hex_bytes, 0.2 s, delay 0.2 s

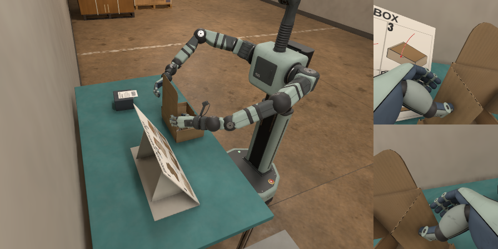R -97 682 1119, 33 34 -88, -94 -1 -35, 39, tips 11 12 105, 18 63 105, 3 64 105, -11 64 102. L -13 685 914, -40 36 84, 91 1 42, 41, tips 12 -10 105, 18 -63 105, 3 -63 105, -11 -64 102. Base. Camera 854, 3 63 78, 100 -5 0

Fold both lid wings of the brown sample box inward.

8057FB80A80C8047FD8BC80A80D7FE80080080080080080080080080080C7FF80F7E78038038B58037EB7FF800800800800800800800800800800800800
